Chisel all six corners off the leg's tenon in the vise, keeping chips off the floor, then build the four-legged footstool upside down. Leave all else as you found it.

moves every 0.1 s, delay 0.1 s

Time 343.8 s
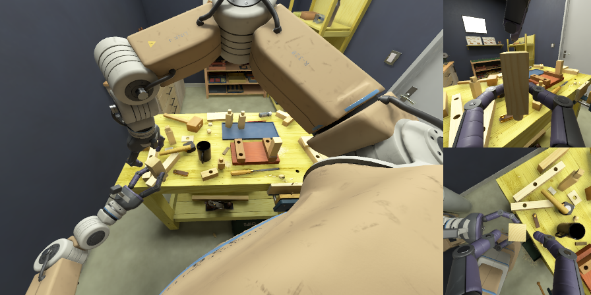C549 R444593325471594518553500585054t500465646i500535647e512508326 L442616324553500585585500447031t500523645i500475646e429596220 E460548

R501522500t500505500i500495500
R501521499t500505500i500495500
R502520499t500505500i500495500
R502512499500500500500t500505500i500495500
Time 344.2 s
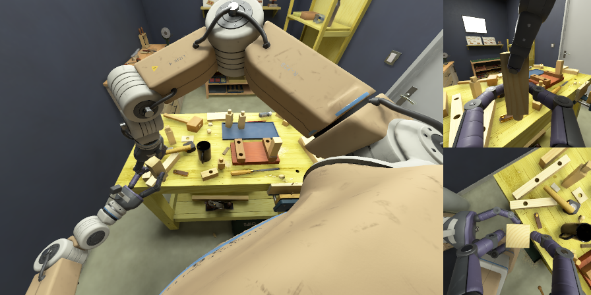C549 R444603325472594519553499585043t500470646i500530647e510514327 L442616324553500585585500447031t500523645i500475646e429596220 E460548

Rt500505500i500495500
Rt500505500i500495500
Rt500504499i500493498
Rt500514495i500478492
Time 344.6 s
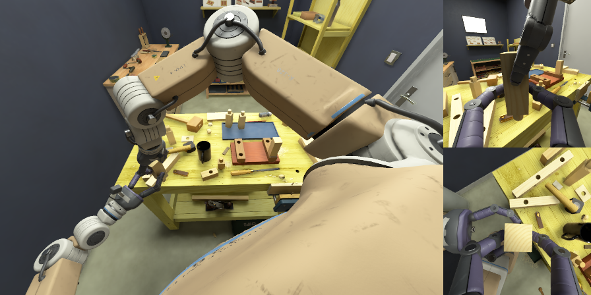C549 R444607325472594519553499585035t500475646i500526647e509516328 L443616324553500585585500447031t500523645i500475646e429596220 E460548

Rt500523490i500465484
Rt500526488i500462481
Rt500526488i500461481
Rt500526489 Lt500480492i500530488
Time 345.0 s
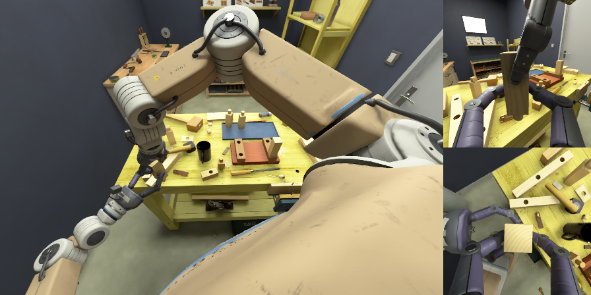C549 R444607325472594519553499585031t500477645i500525646e509516328 L443615324553500585585500447031t500523645i500475646e429596220 E460548

Lt500493498i500511497
Lt500501500i500499500
Lt500503500i500497500
Lt500505500i500495500
Lt500514500i500487500
hold
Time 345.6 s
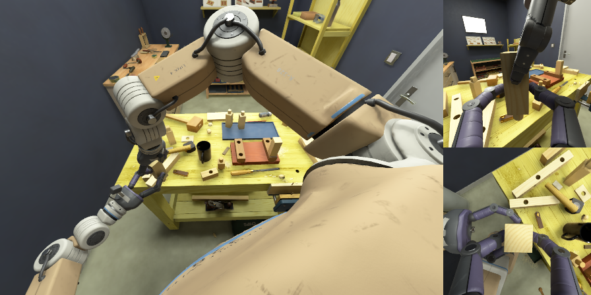C549 R444607325472594519553499585031t500477645i500525646e509516328 L443615324553500585585500447038t500527646i500472646e429596220 E460548

Lt500509500i500492500
hold
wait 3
R502498500
R508498510
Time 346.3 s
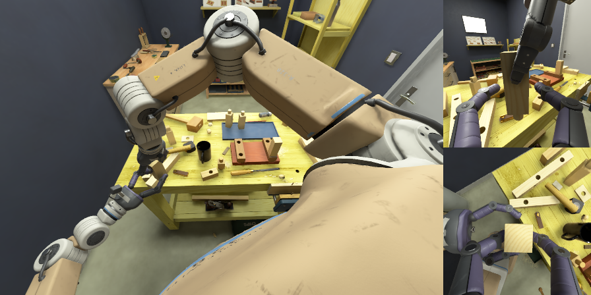C549 R444607325472594519553499585031t500477645i500525646e509516328 L442615324553500585585500447061t500539646i500462646e429596220 E460548

R516498522
R527499532500502500500
R536499535500505500500
R543498531500508500500
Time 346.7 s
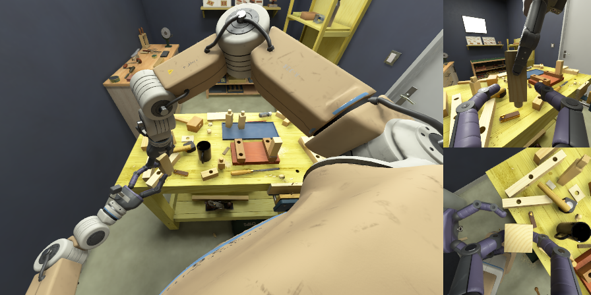C549 R450607334472594519554499584031t500477645i500525646e517516333 L443615324553500585585500447061t500539646i500462646e429596220 E460548

R548498527500510500500
R549498524500512500500e539496515
R550499523500513500500
R550499523500513500500
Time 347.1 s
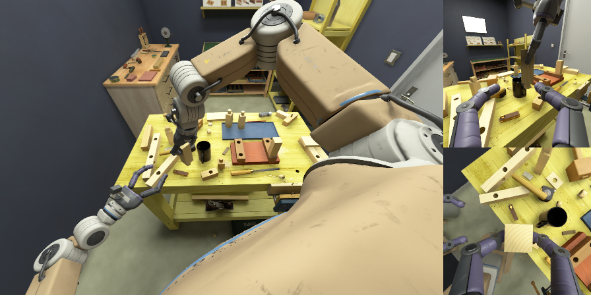C549 R469607346474594523565499576031t500477645i500525646e533515341 L442615324553500585585500447061t500539646i500462646e429596220 E460548

R549498523500512499500
R548498523500512499500
R547498523500512500500
R548499522500512500500e543511502
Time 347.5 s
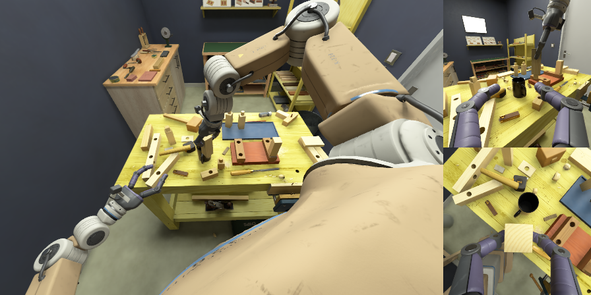C549 R490607357479594527578500563031t500477645i500525646e552515345 L442615324553500585585500447061t500539646i500462646e429596220 E460548

R549499522500513499500
R549498523500513499500
R547497523501512500500
R548498522501512500500
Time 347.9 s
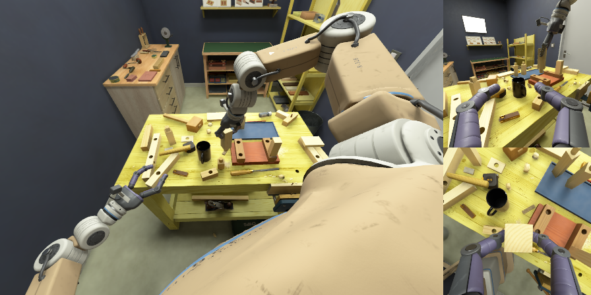C549 R511607367484594530588500547031t500477645i500525646e571519344 L442616324553500585585500447061t500539646i500462646e428596220 E460548

R549499522500513499500
R548498522500513500500
R548498523500512500500
R547500523501511500500
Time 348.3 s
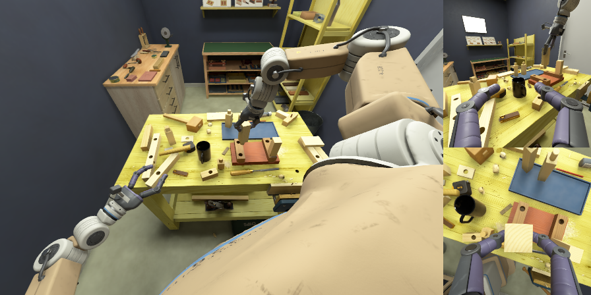C549 R532607378489594532595501530031t500477645i500525646e588524340 L442616324553500585585500447061t500539646i500462646e428596220 E460548

R547502523501511499500
R548505524501511499500
R545508524501509500500
R544513523500508500500
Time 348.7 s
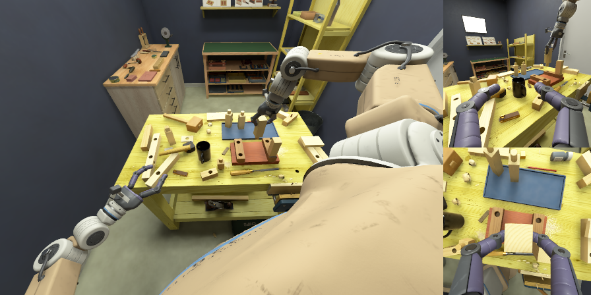C549 R552609389495594534599501514031t500477645i500525646e597529334 L442616324553500585585500447061t500539646i500462646e428596220 E460548

R540516521500506499500
R527518514501504499500
R514519507
R504516501
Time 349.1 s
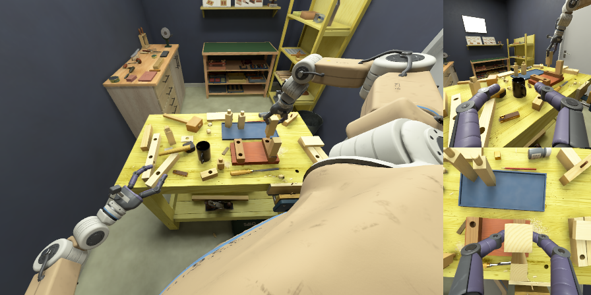C549 R569616398498594533600501505031t500477645i500525646e600533333 L442616324553501585585500447061t500539646i500462646e428596220 E460548

R501511498
R499504498
hold
hold
